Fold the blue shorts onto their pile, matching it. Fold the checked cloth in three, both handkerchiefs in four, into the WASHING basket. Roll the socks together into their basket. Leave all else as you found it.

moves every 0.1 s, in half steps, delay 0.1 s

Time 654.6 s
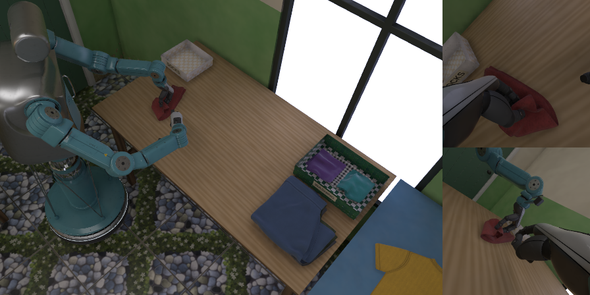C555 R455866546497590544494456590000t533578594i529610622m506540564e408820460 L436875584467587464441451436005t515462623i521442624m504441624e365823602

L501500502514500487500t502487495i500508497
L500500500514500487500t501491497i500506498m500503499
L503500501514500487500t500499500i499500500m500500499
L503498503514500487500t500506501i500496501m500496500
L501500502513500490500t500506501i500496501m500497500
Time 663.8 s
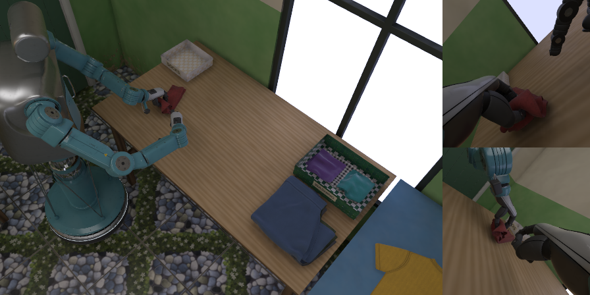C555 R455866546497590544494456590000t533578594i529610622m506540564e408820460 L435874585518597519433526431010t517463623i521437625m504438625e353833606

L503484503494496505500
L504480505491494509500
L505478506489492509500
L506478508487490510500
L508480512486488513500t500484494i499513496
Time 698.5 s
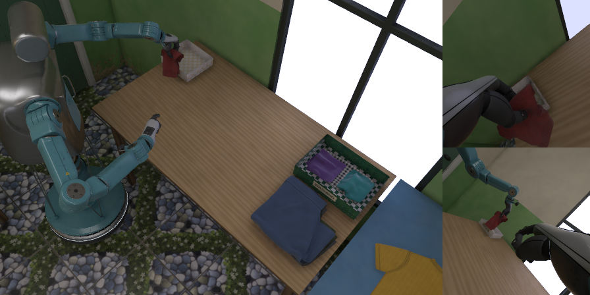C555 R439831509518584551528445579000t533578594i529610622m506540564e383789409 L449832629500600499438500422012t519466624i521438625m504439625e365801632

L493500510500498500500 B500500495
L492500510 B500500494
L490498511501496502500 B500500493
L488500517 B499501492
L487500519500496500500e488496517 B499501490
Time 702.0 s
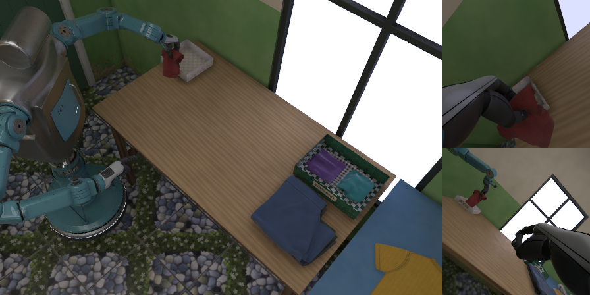C555 R413831456541584537562445556000t533578594i529610622m506540564e318790395 L449832628500600500438500422012t519466624i521438625m504439625e374797649

L470500540500492500500 B500501479
L473500537500492500500 B500501479
L474500534500492500500 B499501480
L474500534500492500500 B499501481
L474498534500492500500 B500501482
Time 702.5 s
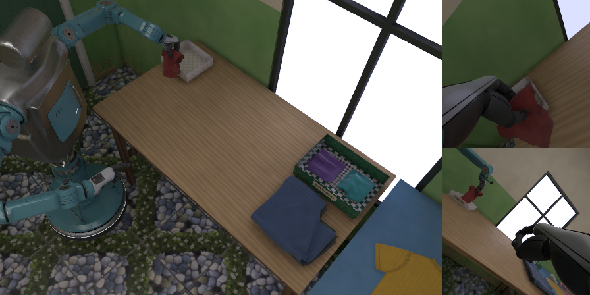C555 R406831449544584533567445551000t533578594i529610622m506540564e305790396 L449832628500600500437500422012t519466624i521438625m504439625e375788653

L477500531500492500500 B500501483
L478500530500494500500 B499501484
L478498528500494500500 B499501485
L479498527500494500500 B500501486
L484500523 B500501487
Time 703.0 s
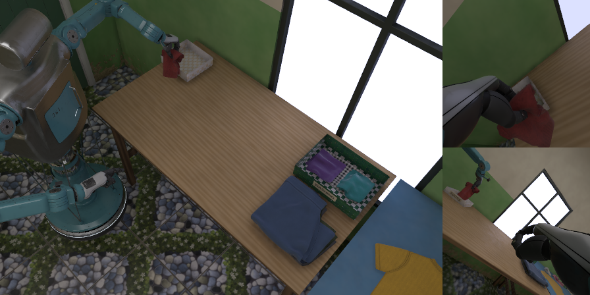C555 R401831444546584530570445547000t533578594i529610622m506540564e297790397 L449832628501600500438500422012t519466624i521438625m504439625e376778654

L485500520501496502500 B500501488
L484500518500494500500 B499501490
L486500517 B499501491
L490500516498498501500 B500500492
L491500513499498503500 B500500493
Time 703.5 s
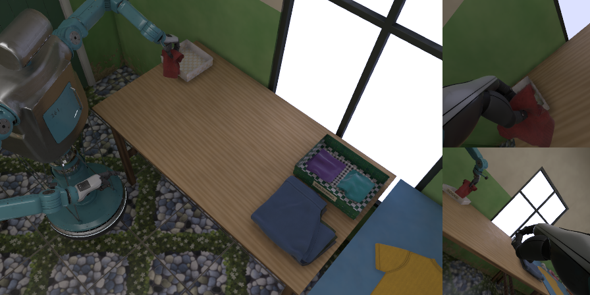C555 R397831441547584528571445544000t533578594i529610622m506540564e291790398 L449832628500600500437500422012t519466624i521438625m504439625e377770653

L492500510500498500500 B500500494
L493500508500498500500 B500500495
L496500506500498500500 B500500497
L500500504 B500501498
L499500503
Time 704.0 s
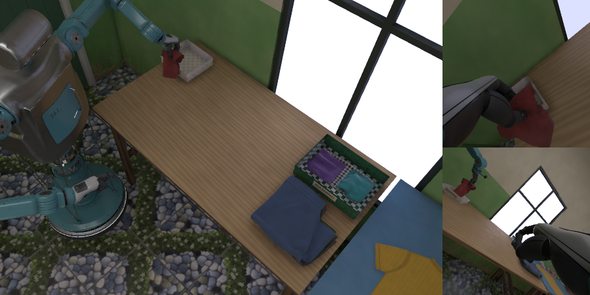C555 R396831440547584528572445543000t533578594i529610622m506540564e289790398 L449832627500600500437500422012t519466624i521438625m504439625e377768653

hold
hold
hold
hold
hold
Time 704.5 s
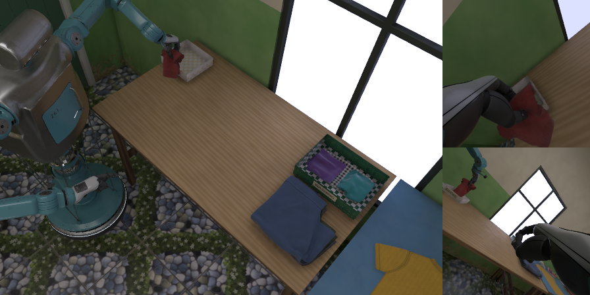C555 R396831440547584528572445543000t533578594i529610622m506540564e289790399 L449832628500600500437500422012t519466624i521438625m504439625e377767653

hold
hold
hold
hold
hold
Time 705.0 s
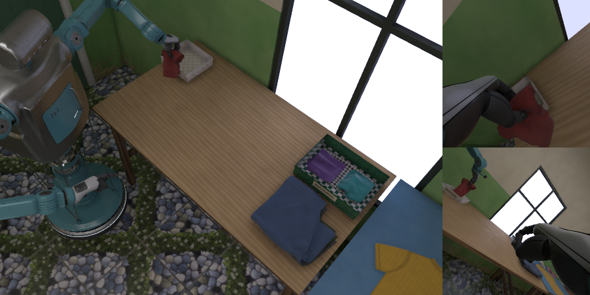C555 R396831440547584528572445543000t533578594i529610622m506540564e289790399 L449832628500600500437500422012t519466624i521438625m504439625e377767653

hold
hold
hold
hold
hold
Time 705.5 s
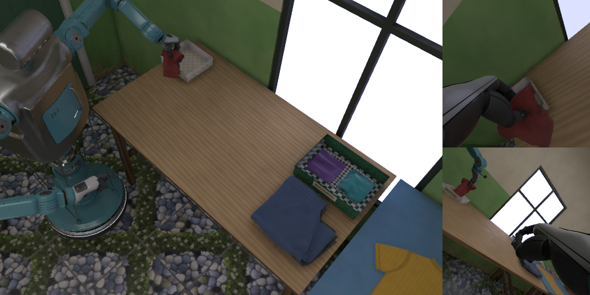C555 R396831440547584528572445543000t533578594i529610622m506540564e289790399 L449832628500600500437500422012t519466624i521438625m504439625e377767653

L502500514500502500500
L505500531500504500500
L508500547500506500500
L513500556500508500500
L519500564500508500500
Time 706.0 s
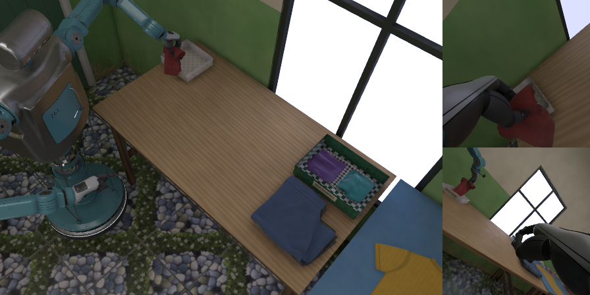C555 R396831440547584528572445543000t533578594i529610622m506540564e289790399 L451832637500600500434500425012t519466624i521438625m504439625e374761653

L522500567500508500500
L525500568500510500500
L528502566500510500500
L533506566500508500500
L535510567501508497500
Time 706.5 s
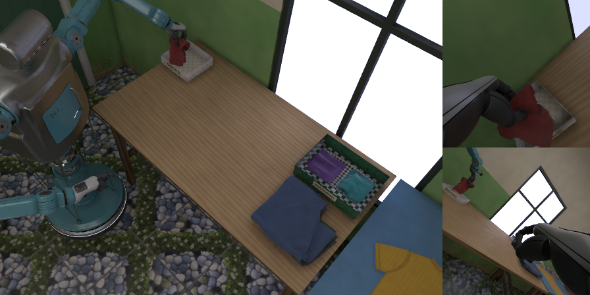C555 R396831440547584528572445543000t533578594i529610622m506540564e289790399 L458833655499600500428499430012t519466624i521438625m504439625e373760653

L537514567501508497500
L537516562500508500500
L533520548500508500500
L528522536500506500500
L522526525500504500500
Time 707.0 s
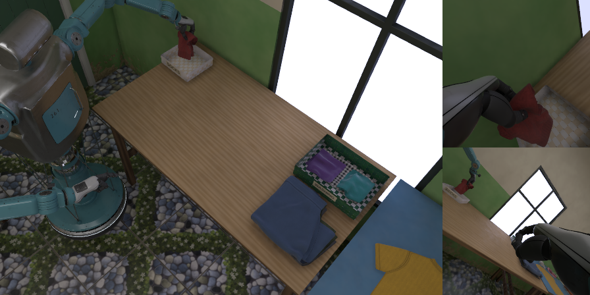C555 R396831440547584528572445543000t533578594i529610622m506540564e289790399 L467838669499600499424499435012t520466624i521438625m504439625e378770653

L517532518
L512538512499502503500
L510538508
L507534506498502501500
L503526503
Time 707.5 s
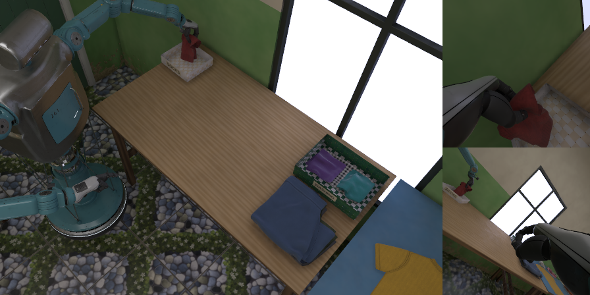C555 R396831440547584528572445543000t533578594i529610622m506540564e289790399 L471847672498600498423497437012t520466624i521438625m504439625e382780651

hold
L500504500
hold
hold
hold
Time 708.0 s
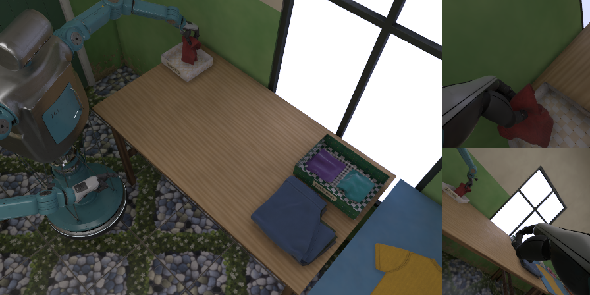C555 R396831440547584528572445543000t533578594i529610622m506540564e289790399 L471849672498600498423497437012t520466624i521438625m504439625e382781651

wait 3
L497502497
L493506494499502503500
L489510490497500503500
L485512487497500503500
L482514484497500503500
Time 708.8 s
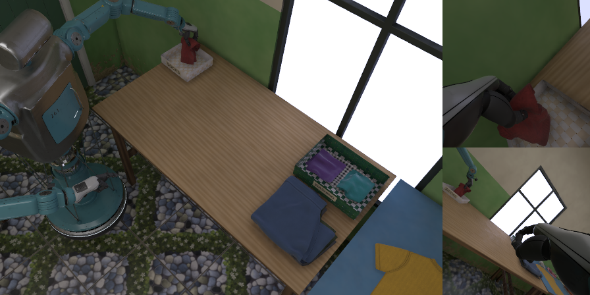C555 R396831440547584528572445543000t533578594i529610622m506540564e289790399 L468851670496600496423495437012t520466624i521438625m504439625e382779651

L481516482496500506500
L480520481494500507500
L480522481493502508500
L480522481493502508500
L479522479493500508500
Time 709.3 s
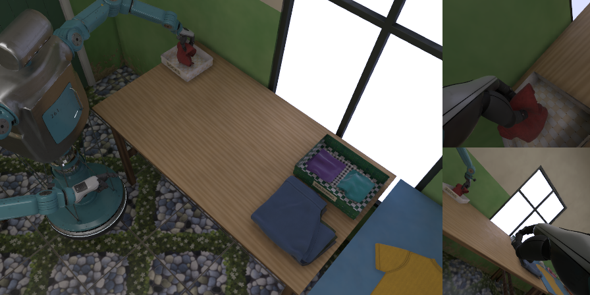C555 R396831440547584528572445543000t533578594i529610622m506540564e289790399 L463856665490599492423487438012t520466624i521438625m504439625e381778652

L480524481493500510500
L484526485493500510500
L488526488492500510500
L490526492492500510500
L492524493492500510500
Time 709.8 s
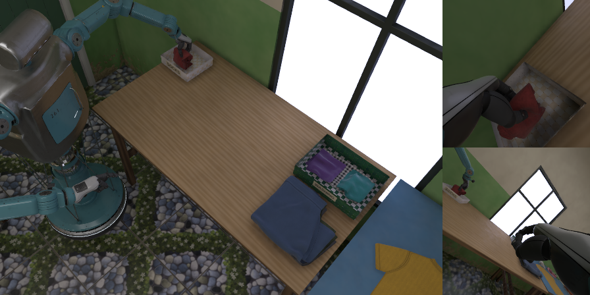C555 R396831440547584528572445543000t533578594i529610622m506540564e289790399 L459863661481597485425476439012t520466624i521439625m504439624e382781651

L495522494493500508500
L497518495494500507500
L498514496496500506500
hold
hold
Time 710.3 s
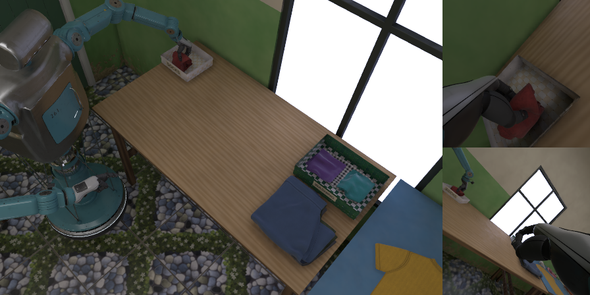C555 R396831440547584528572445543000t533578594i529610622m506540564e289790399 L458867660476595481426469440012t519466624i521439625m504439624e383786650

hold
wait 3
L502504504497500503500
L505508506494500507500
L508512507490498511500
L509516509489498514500
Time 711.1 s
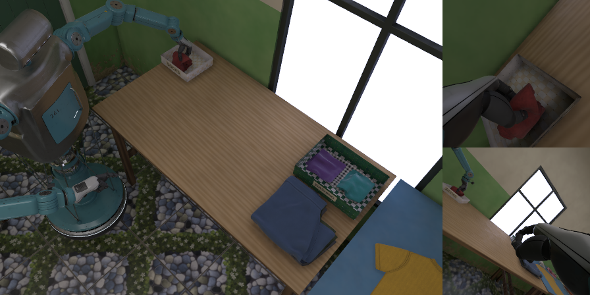C555 R396831440547584528572445543000t533578594i529610622m506540564e289790399 L458868661473594478428465441012t519466624i521439625m504439624e386791647

L509518509489498514500
L507518506489498514500
L504516505490498511500
L503516501493498510500
L501512502496498506500
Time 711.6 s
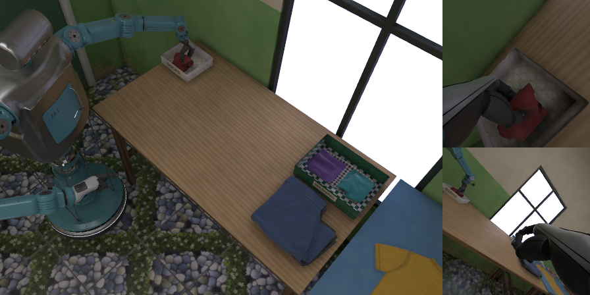C555 R396831440547584528572445543000t533578594i529610622m506540564e289789399 L459872662463587467434451443012t519466624i521439625m504440624e399798634

L499506498498500505500e552490445
L497502497e536490464
Le515496484
L498500501500500500500
hold
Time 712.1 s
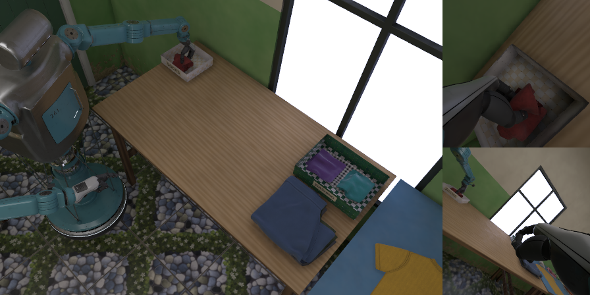C555 R396831440547584528572445543000t533578594i529610622m506540564e289789399 L459873661460585466436448444012t519466624i521439625m504440624e406797626

hold
hold
L501504506503498497500e462510542
L499502503507500492500t498481493e427510580
L497498499508500490500t498482493i499512496
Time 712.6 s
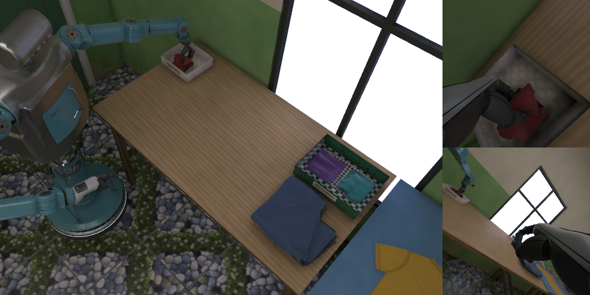C555 R396831440547584528572445543000t533578594i529610622m506540564e289790399 L459874662463587468434451443012t519466624i521439625m504440624e399798634

L498496496508500488500t498483494m500504499
L501498497508500488500t498487495i500509497m500503499
L502500499510500489500t497496498i500503499m500499500
L501500502510500489500t496504500i501497500m500496500
L501500502508500490500
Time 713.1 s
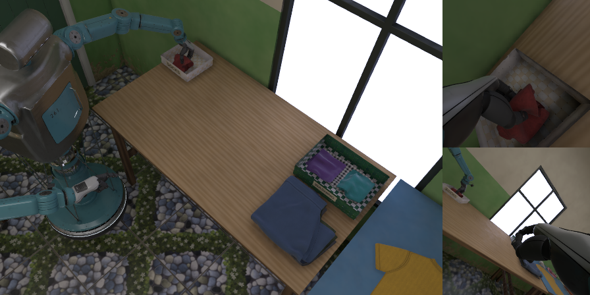C555 R396831440547584528572445543000t533578594i529610622m506540564e289790399 L460873662472593477430464439017t518469624i521437625m504437625e389795644

L502498504508500490500t497506500i500494500m500494500
L503500503508500490500t497504500i500496500m500496500
L503500503508500490500t498506500i500494500m500494500
L503500501508500490500t499505500i500497500m500498500
L503498503508500490500t500506500i500497500m500498500
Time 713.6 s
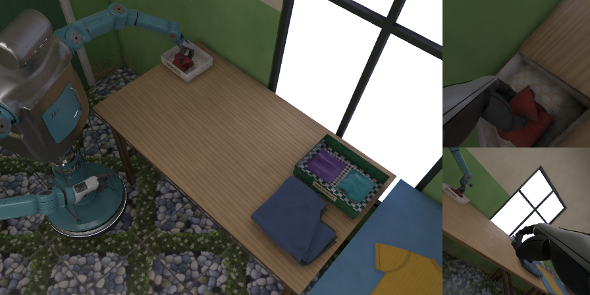C555 R396831440547584528572445543000t533578594i529610622m506540564e289790399 L461873663481597484427475436032t514477624i521430625m504430625e385791647

L504498505508500490500t501502500m500498500
L504498505508500490500t501501500i500498500m500497500
L504498505508500490500t501501500i500498500m500497500
L504498505507500492500t500502500i500497500m500497500
L503498503507500492500t500502500
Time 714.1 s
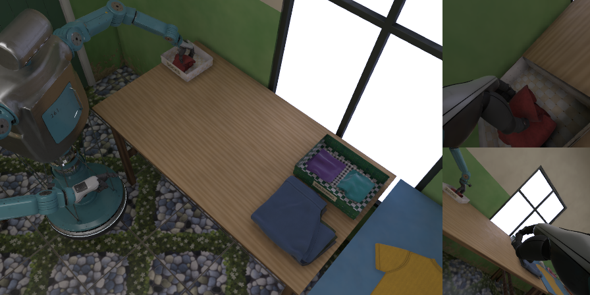C555 R396831440547584528572445543000t533578594i529610622m506540564e289789399 L462873664490599492425487435039t515480624i521427625m504426625e384789649

L503498503506500493500t500503500i500496500m500497500
L503496503i500498500
L504494505503500497500t500504500i500496500m500496500
L506494504503500497500t500502500i500498500m500498500
L503492503503500497500t500504500i500496500m500496500
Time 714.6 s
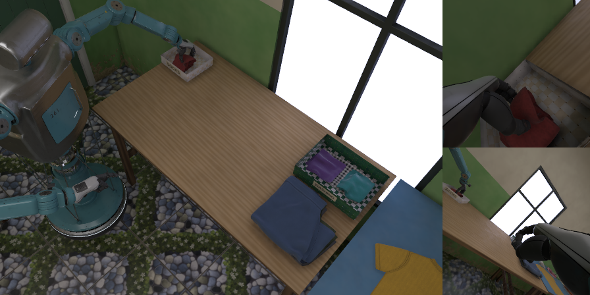C555 R396831440547584528572445543000t533578594i529610622m506540564e289789399 L463872665494600495425492435047t515484624i521422625m504422625e383788649

L503490503503500497500t500502500i500498500m500498500
L501490502503500497500t501505500i500495500m500495500
L500490500505500496500t501502500i500499500m500499500
L497484499506500493500t500505500i500496500m500496500
L497478497507500492500t500502500i500499500m500498500
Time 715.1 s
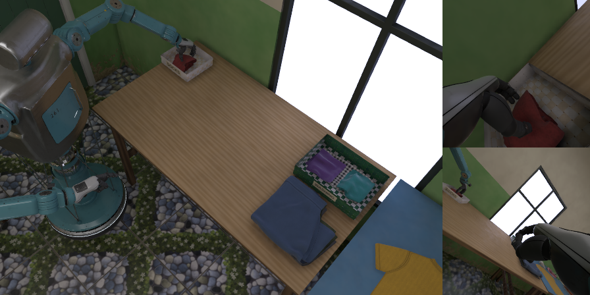C555 R396831440547584528572445543000t533578594i529610622m506540564e289789399 L464869666499600499425498434056t515489624i521418625m504418625e382785650

L496472495508500490500t500504500i500496500m500495500
L492468493508500490500t500501500i500498500m500498500
L490466492508500490500t500503500i500496500m500497500
L489466490510500489500i500498500m500499500
L484466485512500488500t500503500i500498500m500498500
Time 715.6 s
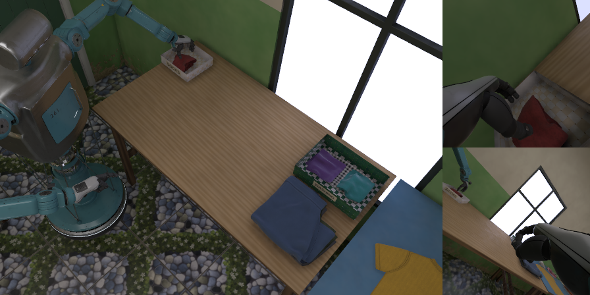C555 R396831440547584528572445543000t533578594i529610622m506540564e289789399 L463861664508599506425510435063t515492624i521414625m504414625e379777652

L480466481512500488500
L475464479509500487500i500499500
L471466476509500487500m500499500
L479478483507500492500
L493492494
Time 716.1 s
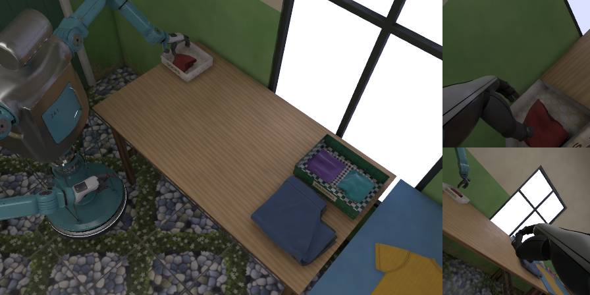C555 R396831440547584528572445543000t533578594i529610622m506540564e289789399 L457851659520596517427526437067t515494624i521412625m504412625e376765653

L500500500
hold
Lt500501500i500498500m500499500
L498492496500502500500
L497484493t500502500i500498500m500498500
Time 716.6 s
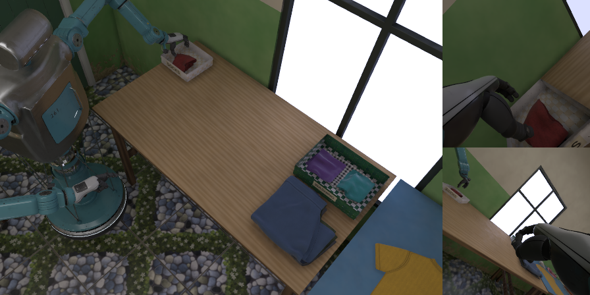C555 R396831440547584528572445543000t533578594i529610622m506540564e289789399 L457851659520597517427526437069t515495624i521411625m504411625e376764653

L495474485500504500500t500503500i500498500m500498500
L495468476500506500500m500498500
L497464469500506500500t500504500i500497500m500496500
L496462462500506500500t500502500m500498500
L496466458500508500500t500504500i500496500m500496500
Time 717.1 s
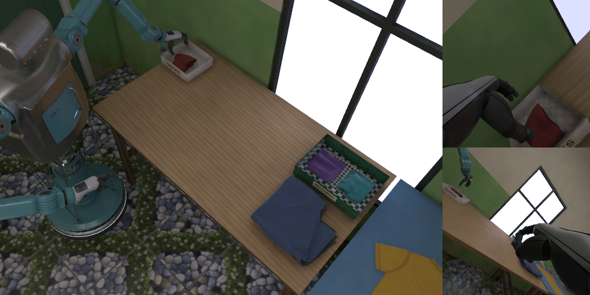C555 R396831440547584528572445543000t533578594i529610622m506540564e289789399 L455842652521596516424527441076t515499625i521408625m504407625e374758653

L496470453499510503500t500502500i500498500m500498500
L500470447497510503500t500504500i500496500m500496500
L502472442497510503500t500502500i500498500
L502476437497510503500t500504500i500496500m500496500
L504480437497510503500t500502500
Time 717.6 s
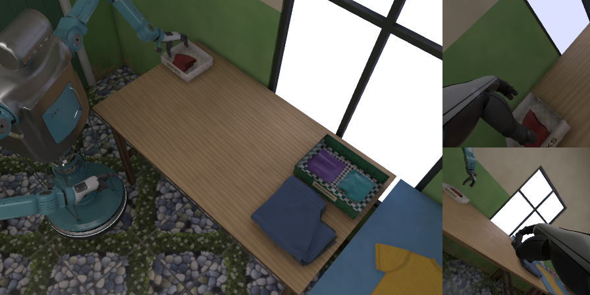C555 R396831440547584528572445543000t533578594i529610622m506540564e289789399 L455835637520597513418524447085t515503624i522403625m504403625e373755652

L504484447497508503500t500502500
L504490461497506503500m500499500
L503496477499504503500
L500498491
hold
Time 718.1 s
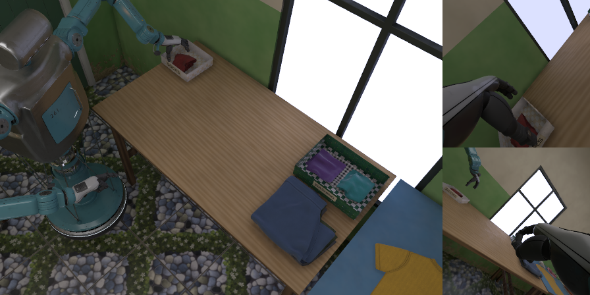C555 R396831440547584528572445543000t533578594i529610622m506540564e289789399 L456832628518598511415521451089t515505624i522401625m504401625e375758653

hold
L501508513500498500500
L502516528500494500500t500497500i500503500m500503500
L501524546498490501500m500502500
L501530555498488501500t500491501i499506501m500504500
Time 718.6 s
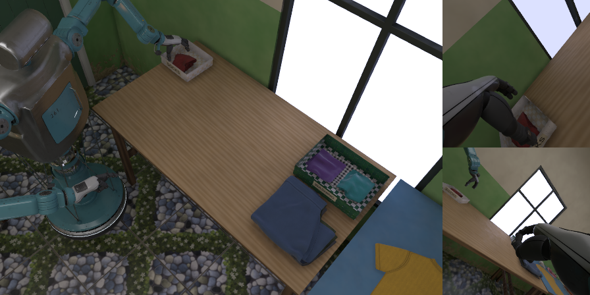C555 R396831440547584528572445543000t533578594i529610622m506540564e289789399 L456835634517598511417521448085t515503625i522404625m504403625e374758653

L503536558500486500500t500497500i500503500m500504500
L503540558500486500500t500497500i500503500m500502500
L504542556500486500500t500492500i500506500m500504500
L504544551498486501500t500498500i500502500m500505500
L505544548500486500500m500501500
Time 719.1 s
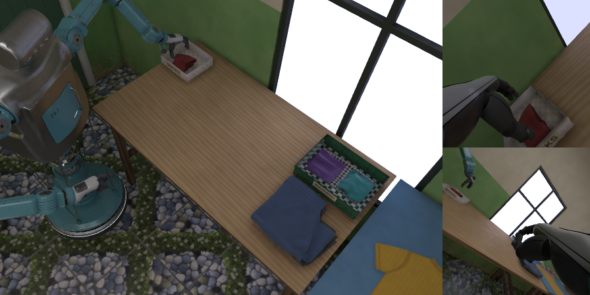C555 R396831440547584528572445543000t533578594i529610622m506540564e289789399 L457845647516598512424520439072t515496625i521410626m504407625e375761653

L505544544500486500500t500496500i500504500m500503500
L505544540502488499500t500501499i500501499
L506546537502488499500t501500500i500500499m500501500
L506544532502488499500t500493500i500504500m500505500
L504540527500490500500t500499500i500502500m500501500
